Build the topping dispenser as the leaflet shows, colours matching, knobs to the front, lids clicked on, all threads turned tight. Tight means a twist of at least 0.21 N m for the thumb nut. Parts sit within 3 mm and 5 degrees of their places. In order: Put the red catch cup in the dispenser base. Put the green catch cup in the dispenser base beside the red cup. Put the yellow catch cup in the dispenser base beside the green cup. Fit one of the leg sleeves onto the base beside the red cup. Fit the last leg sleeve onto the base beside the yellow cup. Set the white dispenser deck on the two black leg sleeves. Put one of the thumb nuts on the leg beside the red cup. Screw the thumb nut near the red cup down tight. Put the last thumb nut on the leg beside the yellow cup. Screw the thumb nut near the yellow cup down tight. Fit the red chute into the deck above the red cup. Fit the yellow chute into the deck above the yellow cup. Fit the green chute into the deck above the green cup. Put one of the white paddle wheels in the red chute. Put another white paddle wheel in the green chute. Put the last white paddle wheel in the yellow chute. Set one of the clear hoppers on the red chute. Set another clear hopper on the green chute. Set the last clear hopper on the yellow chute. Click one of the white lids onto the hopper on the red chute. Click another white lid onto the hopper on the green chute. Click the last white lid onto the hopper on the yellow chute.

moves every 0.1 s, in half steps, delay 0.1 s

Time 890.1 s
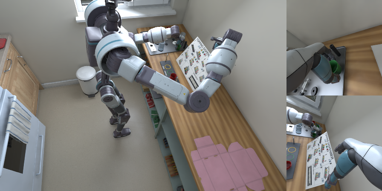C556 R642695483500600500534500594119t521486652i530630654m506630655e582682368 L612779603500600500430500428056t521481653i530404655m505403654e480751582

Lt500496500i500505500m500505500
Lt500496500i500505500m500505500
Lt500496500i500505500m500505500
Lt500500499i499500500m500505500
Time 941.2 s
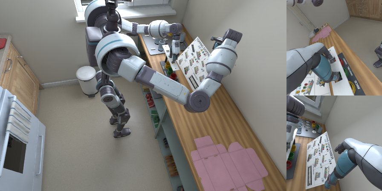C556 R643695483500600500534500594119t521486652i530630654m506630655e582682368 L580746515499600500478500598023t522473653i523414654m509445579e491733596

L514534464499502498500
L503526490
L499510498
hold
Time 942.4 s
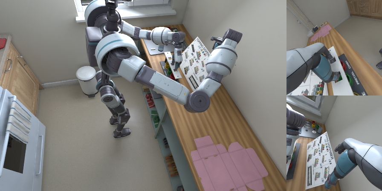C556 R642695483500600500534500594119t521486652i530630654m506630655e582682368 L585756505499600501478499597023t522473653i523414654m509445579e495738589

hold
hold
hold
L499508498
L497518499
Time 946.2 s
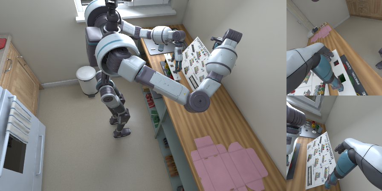C556 R642695483500600500534500594119t521486652i530630654m506630655e582682368 L584753505499600501478499598113t521512652i528374654m506384655e496736590

hold
L501498502t500499501i500502501m500502500
L501486513500498500500t500495501i500506501m500509500
L500474532500494500500t500492501i500509500m500512500
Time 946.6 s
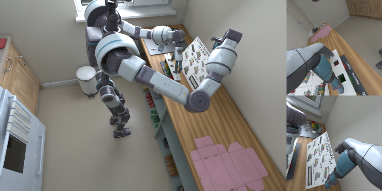C556 R642695483500600500534500594119t521486652i530630654m506630655e582682368 L584752505499600501478499598119t521513652i530373654m506373655e496736590

L499468563500490500500t500489501i500510500m500511500
L496466589500490500500t500489501i500509500m500511500
L496468605498488501500i500510500m500511500
L496470607498488501500i500510500m500511500
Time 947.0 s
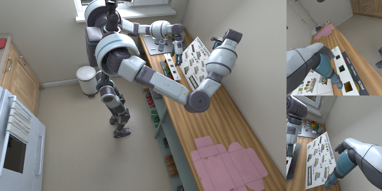C556 R643695483500600500534500594119t521486652i530630654m506630655e582682368 L584745520500600501472499596092t521500655i530386655m506388655e492732596

L498472606500488500500t500498498i500510500m500511500
L497470604502488499500t500495499i500510500m500511500
L497470604500488500500t500492500i500511500m500511500
L498470606500488500500t500490500i500511500m500511500
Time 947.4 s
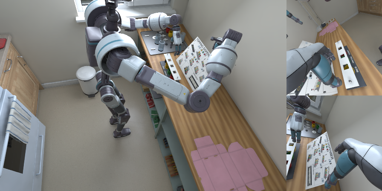C556 R643695483500600500534500594119t521486652i530630654m506630655e582682368 L583739542500600500463500593074t521495653i530399655m506402655e483727607

L498470606500488500500t500489500i500511500m500505500
L498472606503488501500t500489500i500505500m500505500
L498476606503486501500t500489500i500505500m500503500
L496478607500488500500t500489500
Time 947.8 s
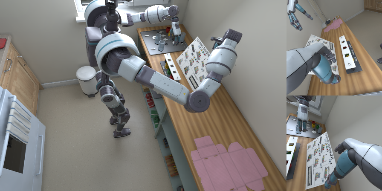C556 R642695483500600500534500594119t521486652i530630654m506630655e582682368 L583733565499600500455500589051t521482653i529410655m506410655e475720614

L496486607500488500500t500499500
L497496608502488499500t501492499i500508499m500504499
L497510608502488499500t500498500i500501500m500501500
L496522607500488500500
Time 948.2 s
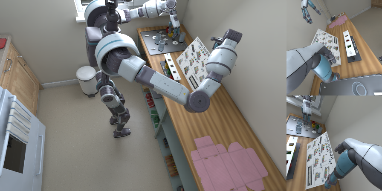C556 R642695483500600500534500594119t521486652i530630654m506630655e582682368 L582731588500600500447500585038t521474653i529416654m506414654e468715620

L497540598501488502500t500499500
L498558589503488501500i500498500
L498576574502488499500t500498500
L498588561502486499500
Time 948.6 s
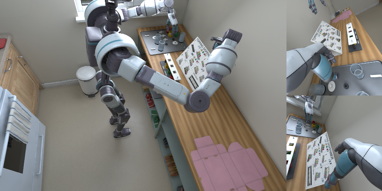C556 R642695483500600500534500594119t521486652i530630654m506630655e582682368 L582740608499600499440500580038t522472653i529413655m506413654e463714622

L498596546502486499500
L500602532502488499500
L500606522502488499500
L501604513502490499500
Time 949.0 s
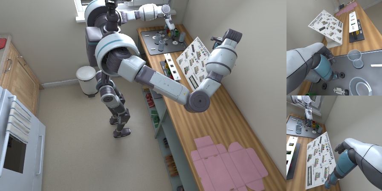C556 R642695483500600500534500594119t521486652i530630654m506630655e582682368 L581761617499600499432500574038t521471653i529413655m506413654e459719620

L500584504502492499500
L500558500502494499500
L500528500
hold
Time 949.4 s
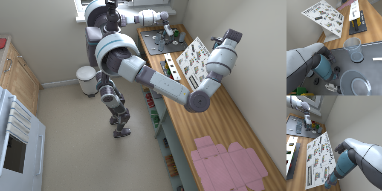C556 R643695483500600500534500594119t521486652i530630654m506630655e582682368 L582777619499600499428500570038t521471653i529413655m506413654e457725616

hold
hold
L502512499
L502522499
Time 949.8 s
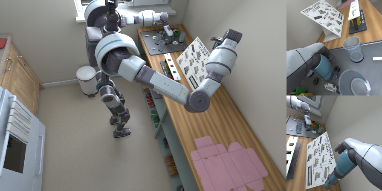C556 R642695483500600500534500594119t521486652i530630654m506630655e582682368 L581777619500600500428500570038t521471653i529413655m506413654e457725616

L501528497
L500524500
L500516500
hold
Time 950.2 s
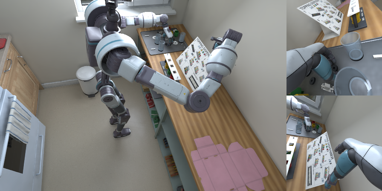C556 R643695483500600500534500594119t521486652i530630654m506630655e582682368 L582783618499600500428500570038t521471653i529413655m506413654e457727615

hold
Lt500498500i500502500m500502500
Lt500495500i500505500m500505500
Lt500495500i500505500
Lt500495500i500505500m500505500
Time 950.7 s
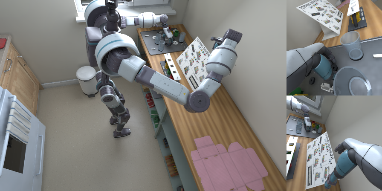C556 R642695483500600500534500594119t521486652i530630654m506630655e582682368 L582783618499600500428500570034t522469653i529415655m506415655e457727614

Lt500496500i500506500m500505500
Lt500496500i500505500m500505500
Lt499500500i500506500m500505500
Lt500495499i500503499m500501499
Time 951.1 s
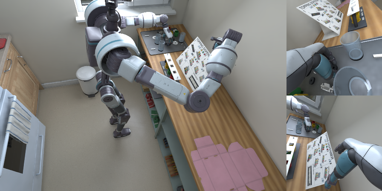C556 R642695483500600500534500594119t521486652i530630654m506630655e582682368 L582783618499600500428500570024t522465654i529421655m506421655e457727614

Lt501487496i500507497m500502498
Lt502478494i500510496m500504498
L500496500t502478494i500512496m500506498
L500482500t501484496i500510497
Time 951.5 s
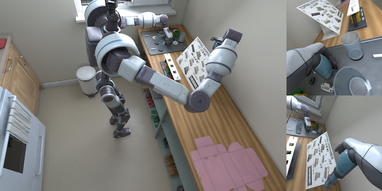C556 R642695483500600500534500594119t521486652i530630654m506630655e582682368 L582783618499600500428500570020t522462653i530423654m506421654e457727614

L501462497500498500500
L501436487500496500500
L502416471500492500500
L503414447500492500500
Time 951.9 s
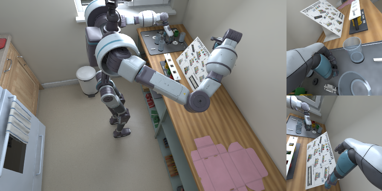C556 R643695483500600500534500594119t521486652i530630654m506630655e582682368 L582775617500600500427500569019t522462653i530423654m506421655e456725616

L503426424499492498500t501484495i499511497m501507497
L503444409500490500500t501482494i499512496m501508497
L507454401498490501500
L507466396498492501500
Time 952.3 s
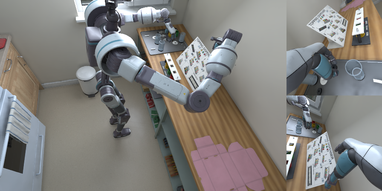C556 R642695483500600500534500594119t521486652i530630654m506630655e582682368 L582759603500600501423499563019t522462653i530423654m506421654e454723618

L506474395497492499500m500508497
L506480393497492499500
L505484391500492500500
L505486391500492500500
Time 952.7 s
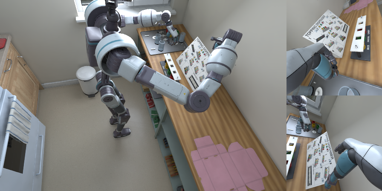C556 R643695483500600500534500594119t521486652i530630654m506630655e582682368 L584753580500600500419500558019t522462653i530423654m505422654e457726616

L505488391497492499500
L507488390497490499500
L507488390498490501500
L505488391500492500500
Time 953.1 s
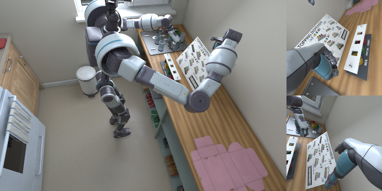C556 R642695483500600500534500594119t521486652i530630654m506630655e582682368 L585750557500600500415500553019t522462653i530423654m505422654e463731610

L505488391500492500500
L505488391500492500500
L505488391499492498500
L505488391499492498500
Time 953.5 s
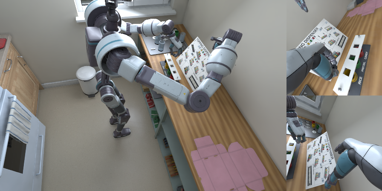C556 R642695483500600500534500594119t521486652i530630654m506630655e582682368 L586748534500600500412500547019t522462653i530423654m505422654e474737601

L505488391500492500500
L507488390500490500500
L507488390500490500500
L505488391500492500500
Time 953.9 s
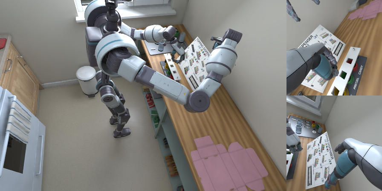C556 R642695483500600500534500594119t521486652i530630654m506630655e582682368 L587745511500600500409500541019t522462653i530423654m505422654e487743589

L506492393500492500500
L504504393500492500500
L504518400500492500500
L503530430499494498500
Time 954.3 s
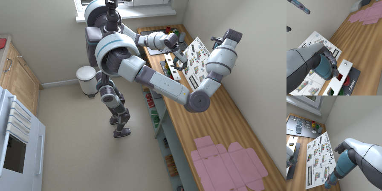C556 R643695483500600500534500594119t521486652i530630654m506630655e582682368 L588744488500600500406500535019t522462653i530423654m505422654e499747572

L501536463499496498500
L498526490
hold
L501500502
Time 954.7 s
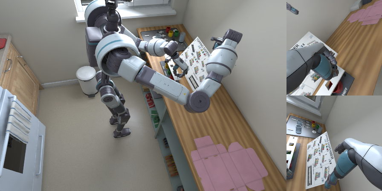C556 R643695483500600500534500594119t521486652i530630654m506630655e582682368 L589750477500600500405500531019t522462653i530423654m505422654e500751565

hold
hold
hold
L501510502501500502500t500482494
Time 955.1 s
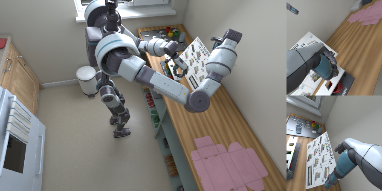C556 R643695483500600500534500594119t521486652i530630654m506630655e582682368 L589750477500600500405500531019t522462653i530423654m505422654e500751565

L501520502503500501500
L500522500
L500516500
L500510500
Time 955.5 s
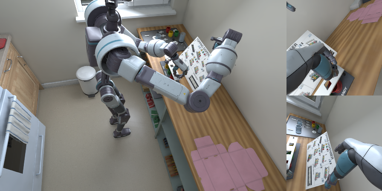C556 R642695483500600500534500594119t521486652i530630654m506630655e582682368 L589753478500600501405500531019t522462653i530423654m505422654e499752565

hold
hold
hold
L498508501499500498500
L497514499t500486496i499509497m501506497
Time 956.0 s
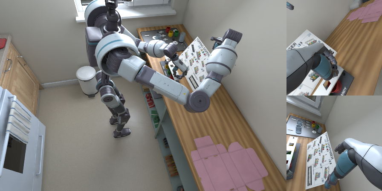C556 R642695483500600500534500594119t521486652i530630654m506630655e582682368 L589755478500600501405500531019t522462653i530423654m505422654e499752565

L497512499501500497500t500495499i500503499m500502499
Lt500501500i500499500m500500501
L498504501m500499500
Lt500501500
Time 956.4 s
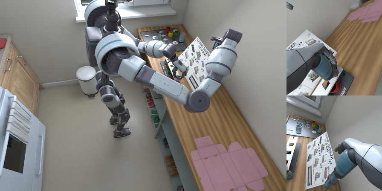C556 R642695483500600500534500594119t521486652i530630654m506630655e582682368 L589756478502600501405501531021t522462653i530422654m505421654e497753565

Lt500501500i500499500m500499500
Lt500503500i500497500m500497500
Lt500508500i500492500m500493500
Lt500511501i500487500m501488500
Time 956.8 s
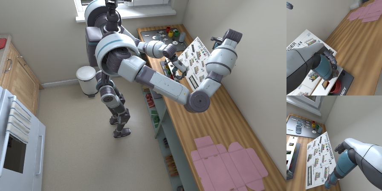C556 R643695483500600500534500594119t521486652i530630654m506630655e582682368 L589757478502600501405501531024t522464653i530420654m505418655e497753565

Lt500510500
Lt500506500i500494500m500495500
Lm500499500
L502500499
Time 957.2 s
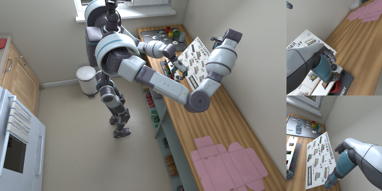C556 R642695483500600500534500594119t521486652i530630654m506630655e582682368 L588757478502600502405501531047t521475653i530408654m506407655e497753565

L513496501499500503500
L527492504497500503500
L537494513
L538500520
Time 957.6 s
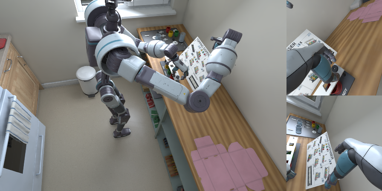C556 R642695483500600500534500594119t521486652i530630654m506630655e582682368 L591756478500600501405500531048t521476653i530407654m506407655e499752565

L538500515
L539500502
L537500484t500494500
L528502468t501493500
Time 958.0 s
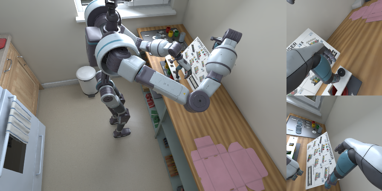C556 R642695483500600500534500594119t521486652i530630654m506630655e582682368 L599756481500600500405500531053t520481653i530407654m506407655e502750565

L509502458t503493500
L492500456t506495500
L474500465e497506486
L462500478t506503501e487508499
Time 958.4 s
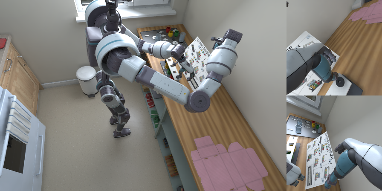C556 R643696483500600500534500594119t521486652i530630654m506630655e582682368 L602756474500600500405500532043t518470652i530407654m506407655e506750559

L456502498t504506501
L459504516t502509501
L474502534t499509501
L490500540t496509501
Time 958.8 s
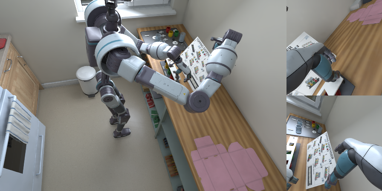C556 R642695483500600500534500594119t521486652i530630654m506630655e582682368 L594756472500600500405500531043t527471653i530407654m506407655e503751560

L507502540t494506501
L524502534t493503500
L535502519t493499500
L540502504t495496499
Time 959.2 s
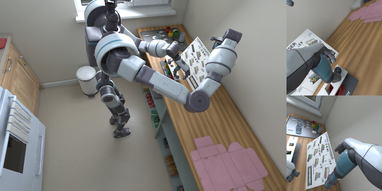C556 R642695483500600500534500594119t521486652i530630654m506630655e582682368 L595756480500600500405500531054t524482654i530407654m506407655e500751565

L537502484t498494499
L526500468t500494499
L508500460t503494500
L491500461t504496500
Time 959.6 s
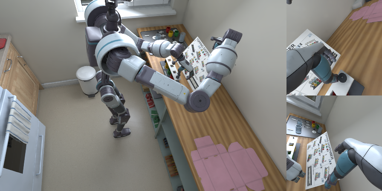C556 R643695483500600500534500594119t521486652i530630654m506630655e582681368 L602756478500600500405500532051t516479653i530407654m506407655e505749562

L472500466t507499501
L459500477t508503501
L455502496t507507501
L459502516t504511501
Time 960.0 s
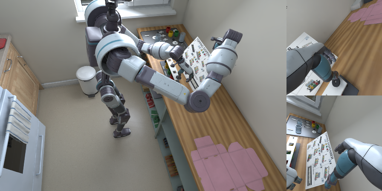C556 R643695483500600500534500594119t521486652i530630654m506630655e582682368 L599756471500600500405500532039t520467652i530407654m506407655e505750558

L473502534t500512501
L489502543t497510501
L507502540t495507501
L524502534t494503500e502488523
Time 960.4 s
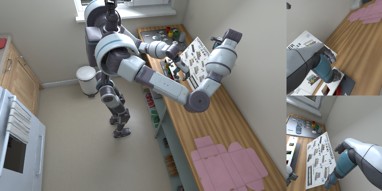C556 R642695483500600500534500594119t521486652i530630654m506630655e582682368 L593756476500600500405500531051t527479653i530407654m506407655e500752563

L535502519t495499500e514486509
L537502503t496496500e521488494
L534500483t498495500e525492482
L524500469t501493500
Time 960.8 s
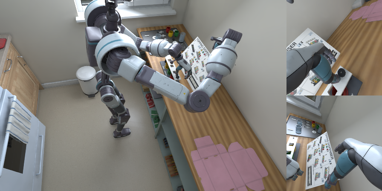C556 R642695483500600500534500594119t521486652i530630654m506630655e582682368 L599756481500600500405500531056t519483654i530407654m506407655e502749565

L508500460t503492499
L490500459t507493500
L473500463t510496500
L460500475t511502501
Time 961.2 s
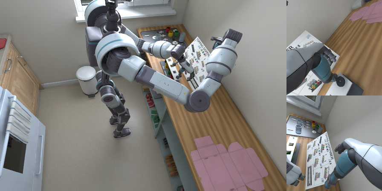C556 R643695483500600500534500594119t521486652i530630654m506630655e582682368 L603756475500600500405500532044t513471652i530407654m506407655e506749560

L455502496t508506501
L457502517t504509501
L466502535t500509501
L477500541t498507501
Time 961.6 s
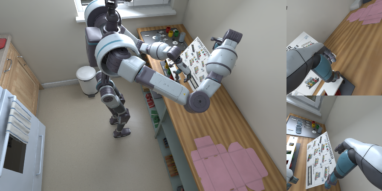C556 R642695483500600500534500594119t521486652i530630654m506630655e582682367 L594756472500600500405500532045t527473653i530407654m506407655e502752561

L486504529t496504501
L494508511t496500500
Lt497498500
L499502498
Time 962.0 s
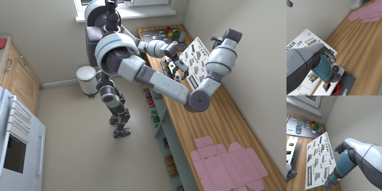C556 R642695483500600500534500594119t521486652i530630654m506630655e582682368 L591757479500600500405500531051t523479654i530407654m506407655e498752565

Lt499498500
hold
hold
L504498499
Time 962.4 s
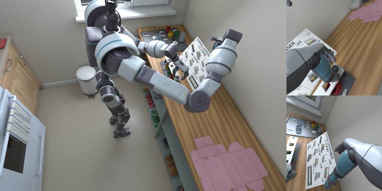C556 R642695483500600500534500594119t521486652i530630654m506630655e582682368 L591757478500600500405500531049t522477654i530407654m506407655e498752565

L512496498
L523498508
L533500519
L541502516
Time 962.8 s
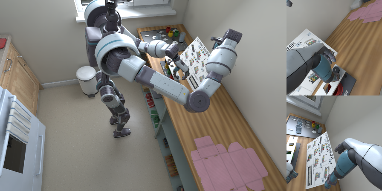C556 R642695483500600500534500594119t521486652i530630654m506630655e582682368 L593757478500600500405500532050t522478654i530407654m506407655e499751565

L544500502t499495499
L538500483t500493499
L528500468t502492499
L507500458
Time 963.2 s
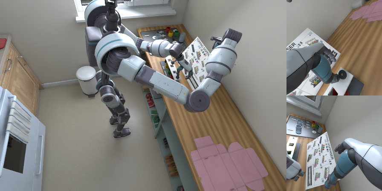C556 R642695484500600500534500594119t521486652i530630654m506630655e582682368 L601757480500600500405500532052t518479653i530407654m506407655e503749563

L490500457t506496500
L472502466
L460502481t506503501e485510499
L457502500t504506501e478510515
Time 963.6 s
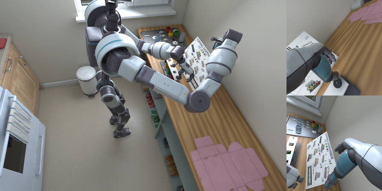C556 R643695483500600500534500594119t521486652i530630654m506630655e582682368 L601757472500600500405500532041t521469652i530407654m506407655e506750558

L462502519t501508501
L477504535t498509501
L493500542t496509501
L511500541t493507501
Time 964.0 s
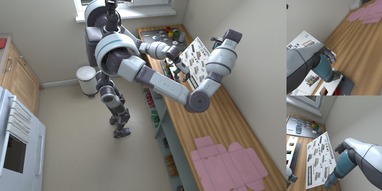C556 R642695483500600500534500594119t521486652i530630654m506630655e582682368 L593757474500600500405500531046t528473653i530407654m506407655e501752562

L526502533t492502500
L537502518t493498500
L543502500t495495499
L535500480t498494499
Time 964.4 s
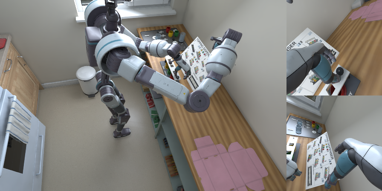C556 R642695483500600500534500594119t521486652i530630654m506630655e582682368 L597757481500600500405500531055t520483654i530407654m506407655e501750565

L521500466t500494499
L504500460t503495500
L487500460t505497500
L469500469t508500501
